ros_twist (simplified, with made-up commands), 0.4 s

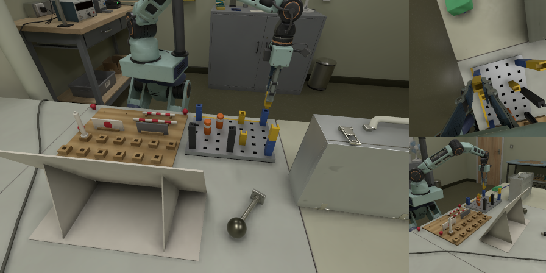R 195 597 162, 0 1 -100, 99 15 0, 23. Base. Camera 961 534 533, -76 -18 -63, -26 97 3

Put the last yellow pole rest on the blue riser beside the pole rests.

twist: {linear: {x: 0.000, y: 0.002, z: -0.003}, angular: {x: 0.00, y: 0.00, z: 0.00}}
gripper: {position: 0.012}
cmd_vel: {linear: {x: 0.000, y: 0.000}, angular: {z: 0.000}}
